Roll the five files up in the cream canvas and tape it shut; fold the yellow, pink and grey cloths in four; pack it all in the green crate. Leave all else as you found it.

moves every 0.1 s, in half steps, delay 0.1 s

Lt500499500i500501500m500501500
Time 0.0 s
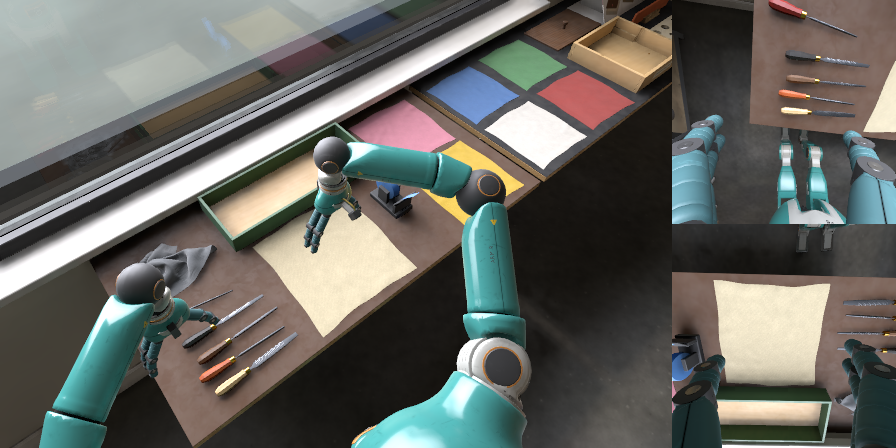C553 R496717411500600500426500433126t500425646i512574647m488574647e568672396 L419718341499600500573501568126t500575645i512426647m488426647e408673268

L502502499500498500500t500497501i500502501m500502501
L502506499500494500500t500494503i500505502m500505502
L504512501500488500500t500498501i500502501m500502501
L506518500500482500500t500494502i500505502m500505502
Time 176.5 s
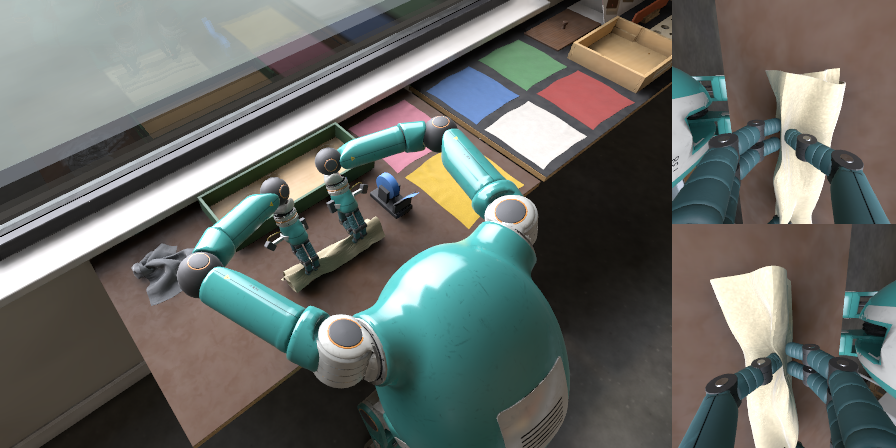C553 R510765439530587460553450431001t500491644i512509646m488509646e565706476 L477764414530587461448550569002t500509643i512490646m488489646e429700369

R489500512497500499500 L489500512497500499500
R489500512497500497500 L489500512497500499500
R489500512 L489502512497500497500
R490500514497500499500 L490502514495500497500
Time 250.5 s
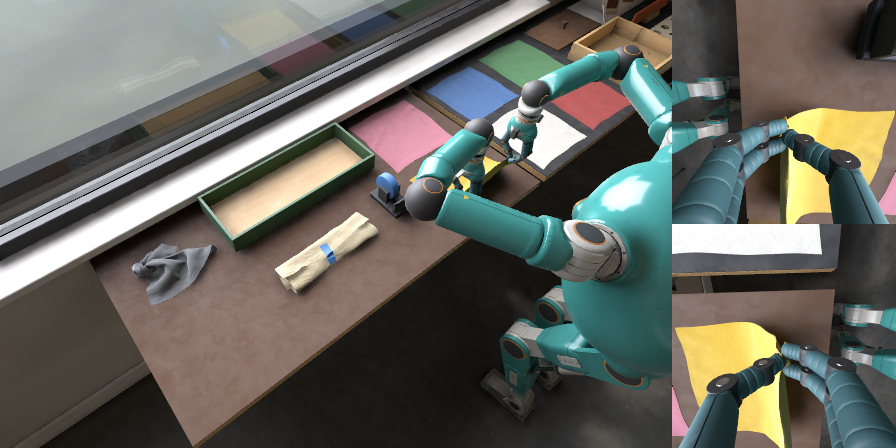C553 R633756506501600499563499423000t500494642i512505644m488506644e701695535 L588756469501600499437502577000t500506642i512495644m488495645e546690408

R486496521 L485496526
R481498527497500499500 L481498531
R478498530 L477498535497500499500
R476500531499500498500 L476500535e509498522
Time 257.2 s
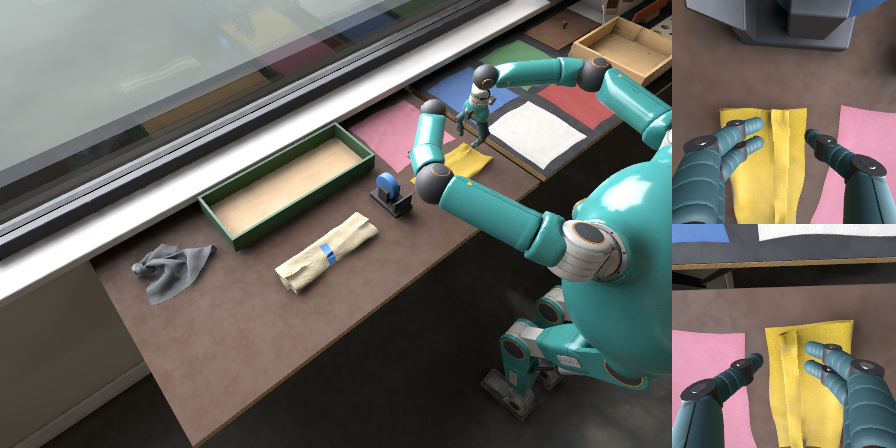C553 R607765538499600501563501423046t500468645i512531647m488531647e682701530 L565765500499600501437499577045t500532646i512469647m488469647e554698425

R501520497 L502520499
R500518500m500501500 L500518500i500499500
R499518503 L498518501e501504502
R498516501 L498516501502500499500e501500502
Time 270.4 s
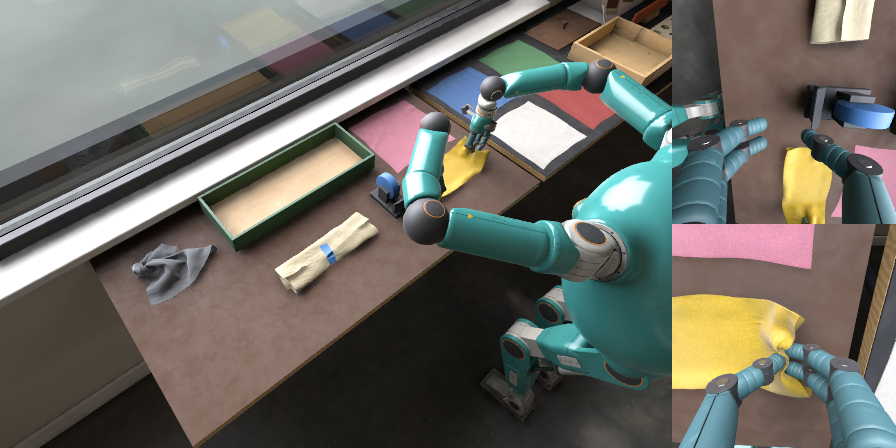C553 R611768529498600498575503567000t500493643i512509645m488509645e686704532 L557744462500600500437500577037t500527645i512474646m488474646e543684388

R482464485m500486494
R480464483
R479462479i500485493
R479464479
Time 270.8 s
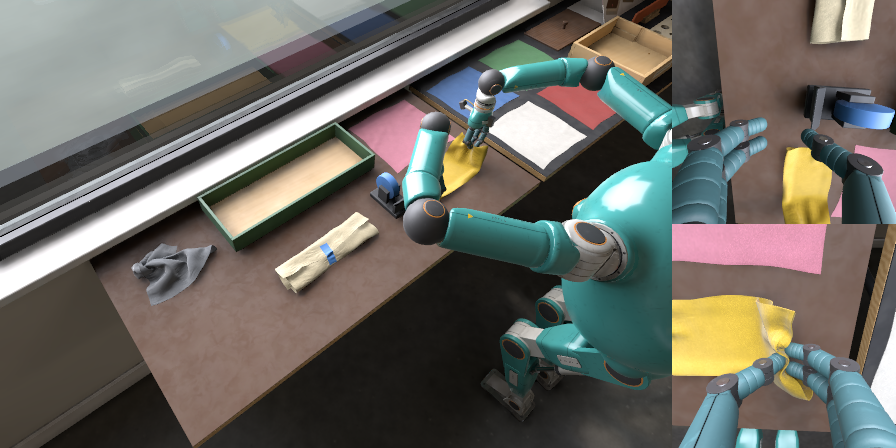C553 R607761526498600498575503567000t500493643i512509645m488509645e683700531 L557744462500600500437500577037t500527645i512474646m488474646e543684388

R486476488
hold
hold
R500500500
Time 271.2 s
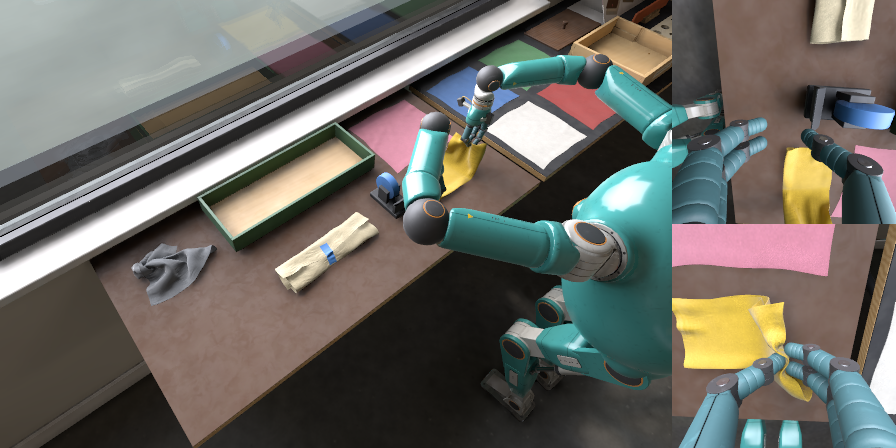C553 R604756523498600498575503566000t500493643i512509645m488509645e680698529 L557744462500600500437500577037t500527645i512474646m488474646e543684388

hold
hold
hold
R494498494
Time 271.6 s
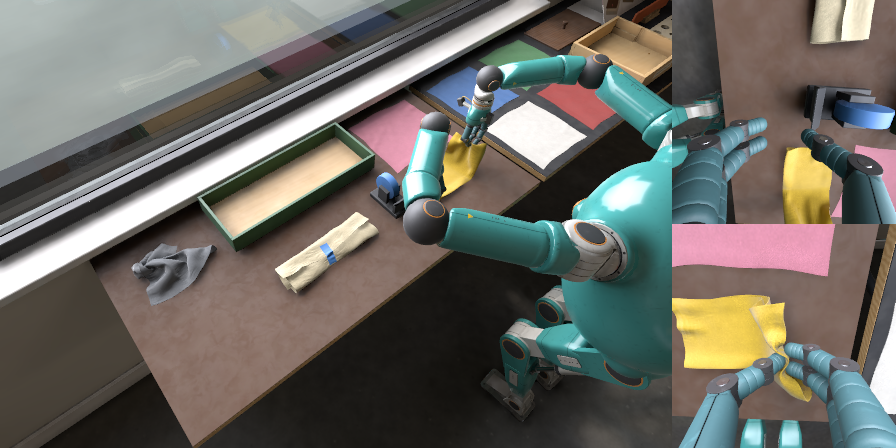C553 R604756523498600498575503566000t500493643i512509645m488509645e680698529 L557744462500600500437500577037t500527645i512474646m488474646e543684388

R486496488
R479494481502500499500
R474496477501500497500
R471498474501500497500
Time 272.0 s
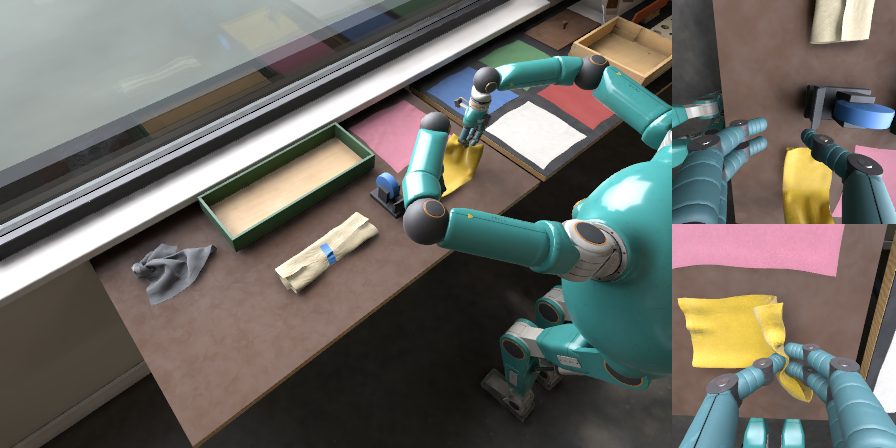C553 R601755520498600499575502567000t500493643i512509645m488509645e677697528 L557744462500600500437500577037t500527645i512474646m488474646e543684388

R468500472
R468502472502500499500
R470506472
R471512474
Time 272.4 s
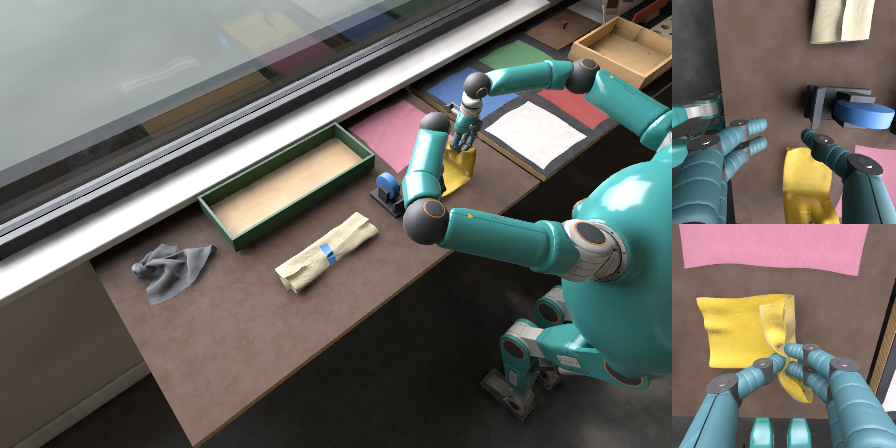C553 R594756514500600500575500567000t500493643i512509645m488509645e669697523 L557744462500600500437500577037t500527645i512474646m488474646e543684388

R469518474
R469520474
R471520476
R474522477
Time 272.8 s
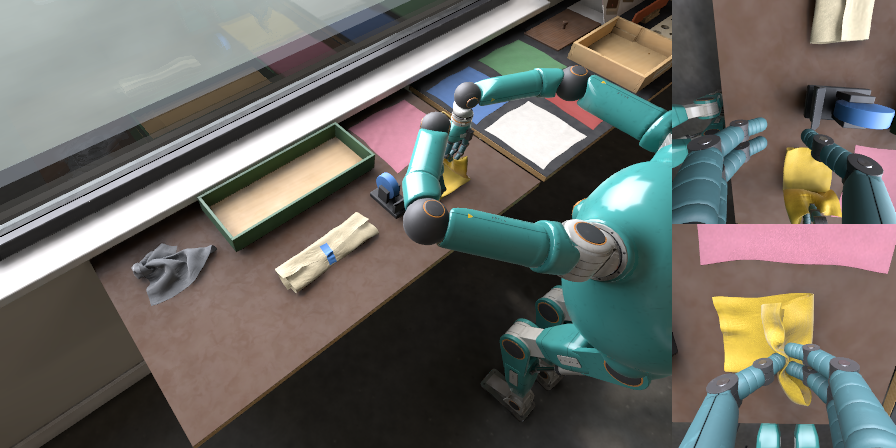C553 R587759509500600500575500567000t500493643i512509645m488509645e662699518 L557744462500600500437500577037t500527645i512474646m488474646e543684388

R476524476
R476526478
R479524481
R484520484
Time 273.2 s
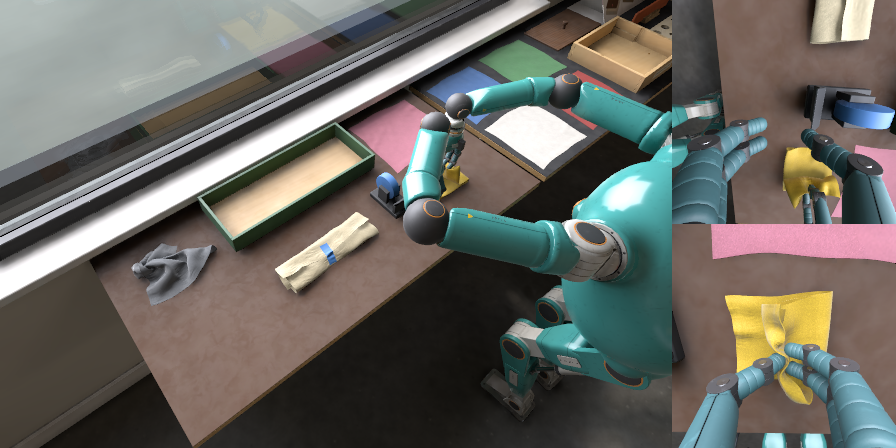C553 R581765504500600500575500567000t500493643i512509645m488509645e656702513 L557744462500600500437500577037t500527645i512474646m488474646e543684388

R490516488
R494508496
R497502499
hold
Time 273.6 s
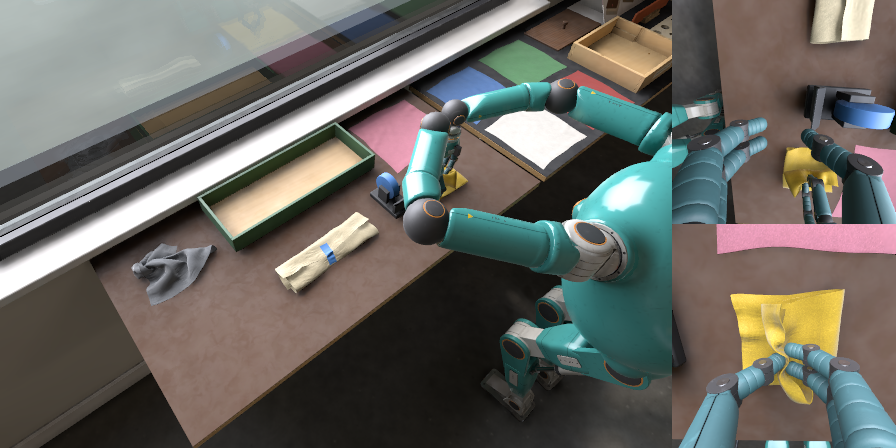C553 R579767502500600500575500567000t500493643i512509645m488509645e654704511 L557744462500600500437500577037t500527645i512474646m488474646e543684388

hold
R499502498
R497502497
R494504496
R491506492
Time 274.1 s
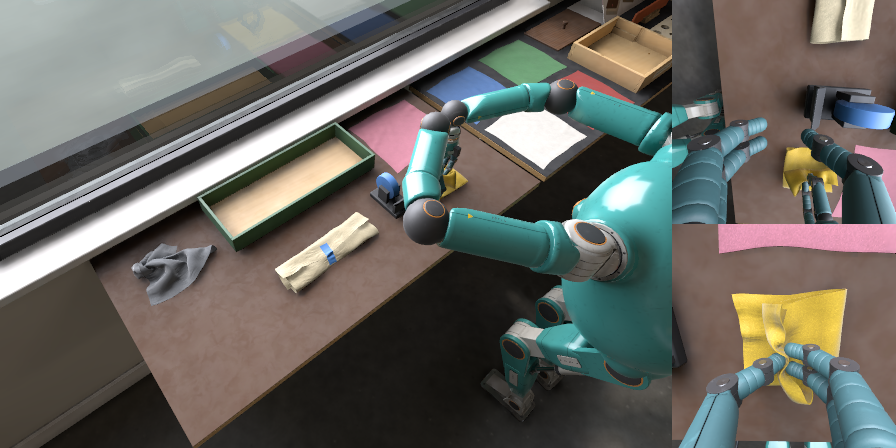C553 R579768502500600500575500567000t500493643i512509645m488509645e653704510 L557744462500600500437500577037t500527645i512474646m488474646e543684388

R491508490
R491508490
R489506493
R492506494
